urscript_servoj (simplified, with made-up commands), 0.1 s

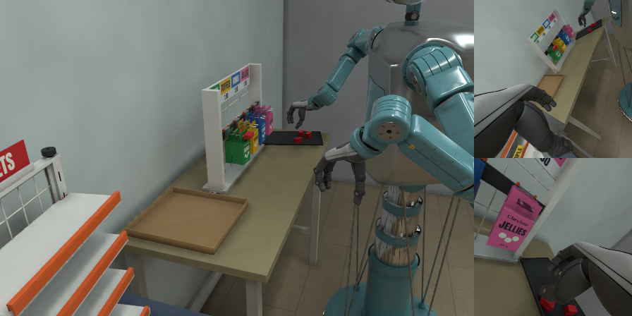R joints 21 86 -67 127 -3 -77 132, 342 -483 123, 26 -16 -95, 56 -78 28, 30, tips 15 24 125, 24 69 125, 6 69 125. L joints -21 45 53 129 91 -98 -35, 273 411 273, 0 0 -100, -71 71 0, 70, tips 15 -4 125, 24 -89 126, 7 -90 126. Torso joints 375. Base. Camera 410 1203 703, 10 -91 -40, -99 -10 -4
right: servoj([0.3651, 1.5006, -1.1675, 2.2192, -0.0593, -1.3523, 2.3102])
right: rq_move(176)
right: set_thumb([0.015, 0.024, 0.125])
right: set_index([0.024, 0.069, 0.125])
right: set_middle([0.006, 0.069, 0.125])
left: servoj([-0.3607, 0.7879, 0.9303, 2.2464, 1.5810, -1.7112, -0.6078])
left: rq_move(70)
left: set_thumb([0.015, -0.004, 0.125])
left: set_index([0.024, -0.089, 0.126])
left: set_middle([0.007, -0.090, 0.126])
set_torso([0.375])
set_base([0.000, 0.000, 0.0000])

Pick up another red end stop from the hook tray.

right: servoj([0.3777, 1.5805, -1.1419, 2.1162, 0.1741, -1.1661, 2.2663])
right: set_index([0.023, 0.069, 0.125])
right: set_middle([0.005, 0.069, 0.125])
left: servoj([-0.3604, 0.7887, 0.9295, 2.2465, 1.5807, -1.7111, -0.6070])
left: rq_move(69)
left: set_thumb([0.015, -0.005, 0.125])
